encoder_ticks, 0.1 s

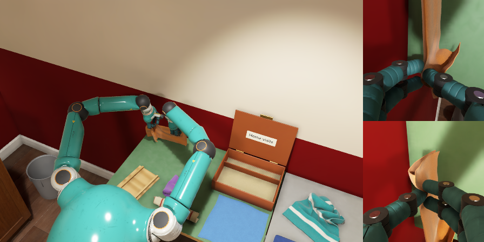R joints 142 40 -92 72 93 -77 -118, 670 -11 151, 40 0 -92, -92 -1 -40, 0, tips 0 -5 146, 12 7 147, -12 7 147. L joints 142 59 -95 87 -87 73 -121, 664 129 150, 41 -1 -91, -91 -2 -41, 0, tips 0 8 143, 12 -7 145, -12 -7 145. Torso joints 298. Base. Camera -461 -559 1336, 68 32 -66, 43 -90 0
3663,2509,999,2870,3103,1173,703,0,0,-5,146,12,7,147,-12,7,147,3660,2722,963,3033,1057,2882,669,0,0,8,143,12,-7,145,-12,-7,145,298,0,0,2048

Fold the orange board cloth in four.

3670,2513,985,2878,3074,1200,723,0,0,15,135,12,-7,140,-12,-8,140,3662,2718,959,3033,1018,2860,678,0,0,-4,137,12,2,141,-12,2,141,298,0,0,2048
